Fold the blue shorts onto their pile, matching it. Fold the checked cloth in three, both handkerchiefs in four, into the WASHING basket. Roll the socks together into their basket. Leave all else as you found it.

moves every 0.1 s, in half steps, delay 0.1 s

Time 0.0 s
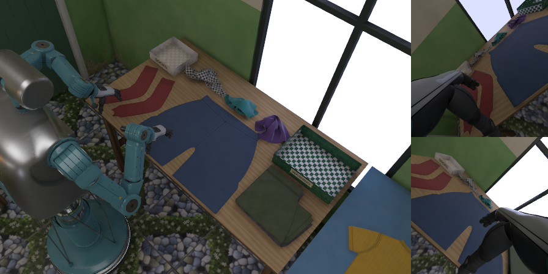C555 R455829477500600500568500573096t515488623i521606624m504606625e426832411 L396830532500600500432500427096t515512623i521394624m504394625e327783566

hold
B501497503
B504490511
B508481522
B512471533
B515462542
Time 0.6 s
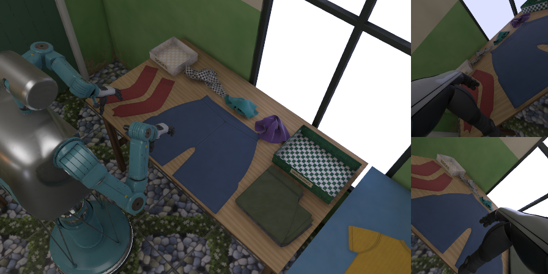C555 R460829482500600500564500577096t515488623i521606624m504606625e436832414 L398830532500600500437500423096t515512623i521394624m504394625e328783562

B518455551
B522449558
B524445563
B526442566
B526441568
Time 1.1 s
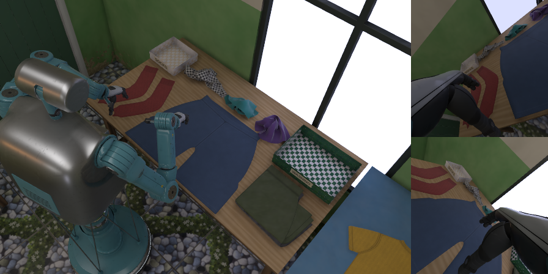C555 R479829499500600500544500590096t515488623i521606624m504606625e471832427 L407830534500600500456500410096t515512623i521394624m504394625e332783547

B526441568
B526442566
B524445563
B522450558
B519456551
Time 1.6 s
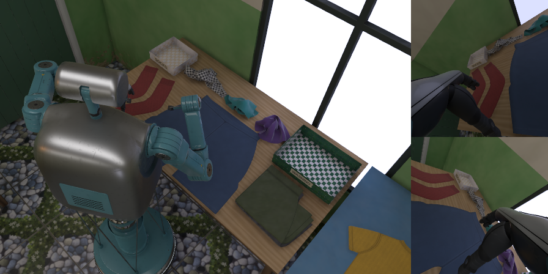C555 R495829522500600500521500598096t515488623i521606624m504606625e504832451 L417830538500600500479500402096t515512623i521394624m504394625e340783532

B515463542
B512471533
B508480523
B504490512
hold
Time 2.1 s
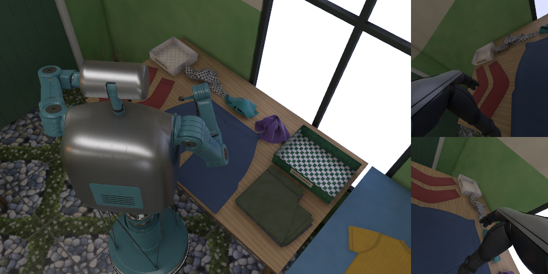C555 R500829534500600500509500600096t515488623i521606624m504606625e517832464 L420830542500600500491500400096t515512623i521394624m504394625e345783526

hold
hold
hold
hold
hold
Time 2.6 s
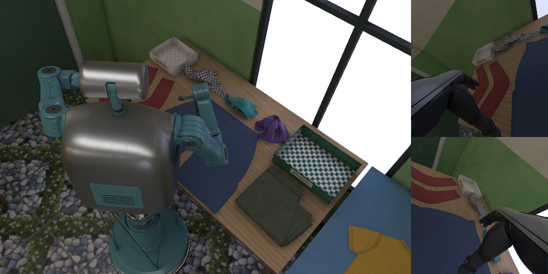C555 R499829534500600500510500600096t515488623i521606624m504606625e517832464 L420830541500600500491500400096t515512623i521394624m504394625e344783526

hold
R501502506500498500500t500501500i500499500m500499500 L499502498500506500500t500499500i500501500m500501500
R504504514500496500500t500502501i500498501m500497500 L499504498500512500500t500498501i500502501m500503500
R505506520500494500500t500506502i500496501 L498508496500518500500t500494501i500504501
R507506525500492500500t500503501 L497510495500522500500t500497501
R507508530500492500500m500498500 L497512495500526500500m500502500
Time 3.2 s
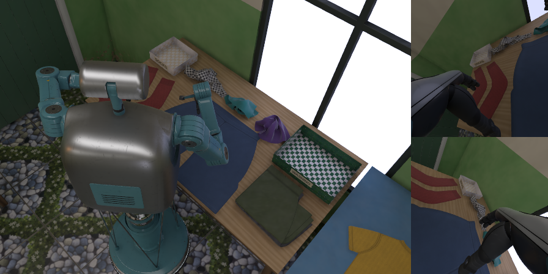C555 R500830537500600500506500600096t515491624i521602625m504604625e518831466 L420832541500600500481500402096t515508624i521397625m504396625e341783525

R508510532500490500500t500502500i500498500m500497500 L499512494500528500500t500498500i500502500m500503500
R507512530500490500500m500499500 L499514494500530500500t500496501i500502501m500501500
R509512529502490499500t500510502i500493501m500497500 L497514493500530500500t500490502i500506502m500502501
R507512530502490499500t500502500i500498500m500496500 L497514493499528498500t500498500i500503500m500504500
R507512530500490500500t500509501i500494501 L499514494499528498500t500492501i500505501
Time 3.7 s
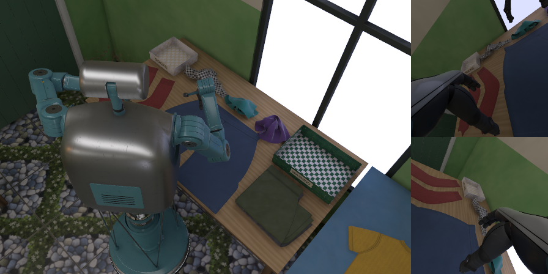C555 R502833545500600500497500600087t515497625i521597626m504601625e520830469 L419835539499600500456500410087t515502626i521402627m504399626e334782521

R507514530500490500500t500497499i500500499m500498500 L497516495500530500500t500504499i500496499m500501500e478490490
R509514529503490501500t500501499i500497499m500495500 L497516495500530500500t500499499i500500499m500504500
R508514527503490501500t500501500i500499500m500497500 L497516495500528500500i500500499m500505500
R508516527500490500500t500515501i500491501m500493500 L499516494500528500500i500504499
R508518527500490500500t500502500i500498500m500496500 L497516495500528500500t499497500m500504500
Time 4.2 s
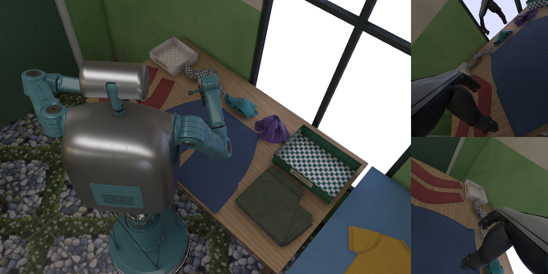C555 R504836553500600500488500599079t515500625i521594626m504595625e521828472 L419839537500600500433500425081t516500625i521404626m504405625e329781519

R508516527500490500500t500503500i500497500m500498500 L497516495499530498500t499496500i500503500m500505500
R507516525500492500500t501513499i500490500m500494500 L497518495499530498500i500504500m500504500
R507516525502492499500t500499499i500497500m500496500 L497518495500528500500t500496500i500504500m500504500
R507518525502490499500t500499499 L499518494500528500500t500497500i500504500
R506518523500490500500t500499499i500499499m500496500 L500518496500530500500t500496500i500504500m500504500
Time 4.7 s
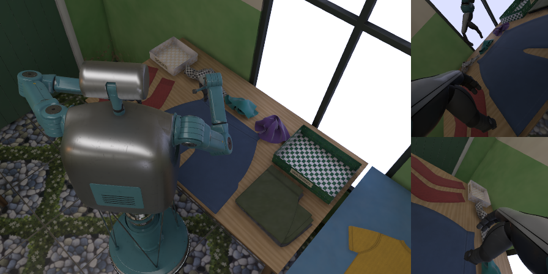C555 R506841560500600500479500598060t516511625i521584626m504588625e522826475 L418844536500600500416500446070t515496625i521409626m504411625e326780517

R506518523500490500500t500500499i500500499m500498500 L497518495500530500500i500504500
R506518523500490500500t500501500i500499500m500498500 L497518495500528500500t500496500i500504500m500504500e503482505
R508520523500490500500t500502500i500498500m500499500 L499518494498528501500i500504500m500503500
R508520523502490499500t500503500i500497500m500497500 L499518494498530501500t501492500i500505500m500503500
R508520523503490501500t500504500i500498500m500499500 L497520495500530500500t501479498i500513499m500508499
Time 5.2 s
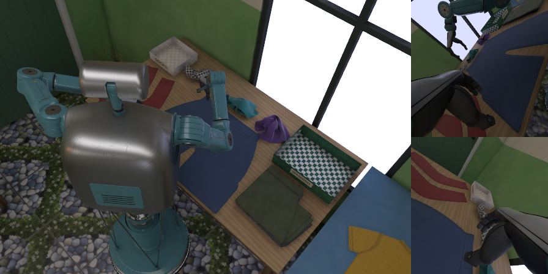C555 R508845566500600499471501596060t516509624i521584625m504585625e522824478 L418848534500600500405500468061t515491625i521415626m504416625e327776518

R507520521501490502500t500512499i500493499m500495499 L497520495500528500500t500498500i500503500m500504500
R507520521500490500500t500503500i500497500m500496500 L497518495500528500500t500498500i500503500m500503500
R507520521500490500500t500507500i500494500 L499518494500530500500t499506500m500501500
R507520519500490500500t499498501i500500501 L500520496500530500500t500502500
R507522519502490499500t500501500i500498500 L498520496500530500500t500501500i500501500m500502500
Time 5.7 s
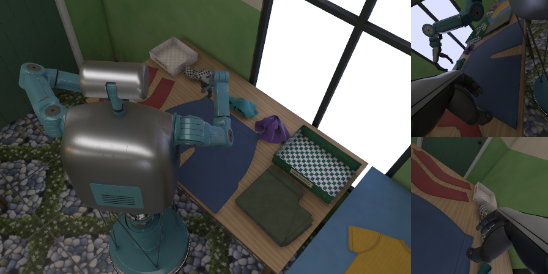C555 R510851572500600500462500592047t516517624i521578625m504580625e522822482 L417853533500600500400500495047t515483624i521422625m504421625e330773521

R507524519502490499500t500498500i500501500m500497500 L497522495500530500500t500496500i500503500m500501500
R508524518500490500500t500501500i500499500 L497522495500530500500t500498500i500502500m500502500
R508524516500490500500t500502500i500498500m500499500 L499524494500530500500t500496500i500503500m500501500
R508526516500488500500t500508499i500495499m500499499 L499522494500530500500t500492499i500505499m500503500
R506528517500488500500t500501500i500499500m500499500 L499524494500528500500t500499500i500501500m499500500
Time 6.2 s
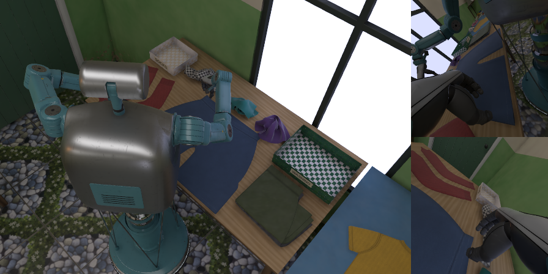C555 R512858577500600500452500588043t515519624i521576625m504577625e521819487 L417860531500600500403500525042t515481624i521425625m504424625e334779523

R506528517500490500500t500506499i500496500m500497500 L498524496500528500500t500495500i500504500m500502500
R508528516502490499500t500498501i500500501m500499501 L498526496500530500500t500502500i500499500m500502500e520520506
R507528515502490499500t500501500i500499500 L497524495500530500500t500501500i500501500
R507528515500490500500t500507499i500495499m500497499 L500524496500528500500m500502500
R505526511500490500500t499500500i500499500m500497500 L498522496500524500500t500500501m500502500
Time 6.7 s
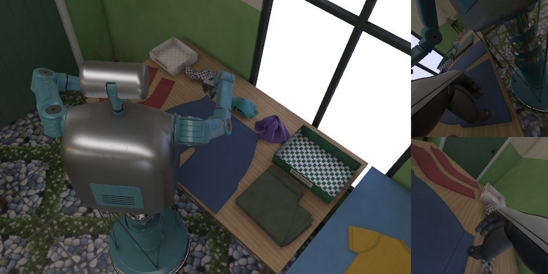C555 R514865581500600500444500583038t515522624i521573626m504576626e520816492 L417866530500600500412500547036t515478624i521428625m504426625e338783523

R504520509500492500500t500501500i500498500m500499500 L498518496500520500500t500497500i500501500m500501500
R503516507500494500500t500496501i500502501m500498501 L498514496501514502500t500499500
Ri500501500 L501506497501508502500
Rm500498500 Lt500501500
hold
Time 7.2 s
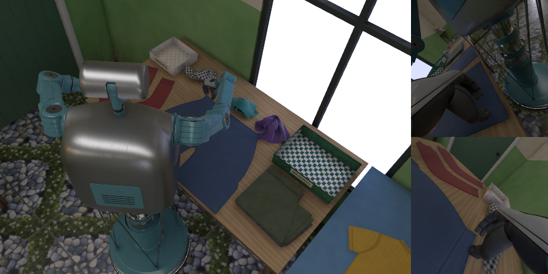C555 R515870583500600500439500579034t515523625i521571625m504572626e519812497 L417870529500600500421500561035t515477624i521428625m504428625e342787524

hold
R497508499 L498508501
R496518500 L496518502
R491526500 L494526501
R491528500 L494528501
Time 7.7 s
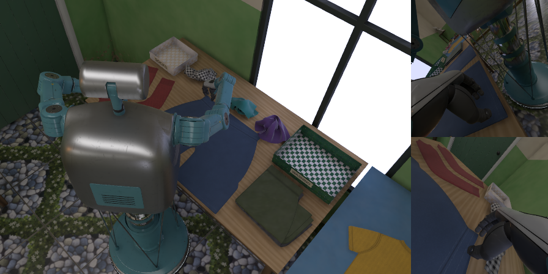C555 R514872583500600500439500579034t515522625i521572625m504572626e518813497 L416872529500600500421500561035t515478624i521429625m504428625e342788524

R493528499 L496526502
R497524499 L498524501
R500520500 L500522500
R500518500 L500520500e508506498
R500514500 L500516500
